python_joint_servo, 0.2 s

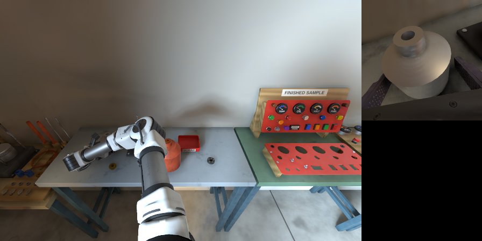R joints 2 93 -118 86 -142 87 120, 858 262 870, 81 -31 -50, -36 -93 1, 110. Torso joints 666. Base. Camera 254 -17 1469, 76 -15 -63, -20 -98 0
arm.servo_j([0.029, 1.621, -2.067, 1.504, -2.480, 1.517, 2.099])
arm.gripper.move(0.110)
torso.move(0.666)
base.move(0.000, 0.000, 0.000)

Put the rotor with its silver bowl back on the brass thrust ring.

arm.servo_j([0.028, 1.614, -2.071, 1.484, -2.487, 1.498, 2.093])
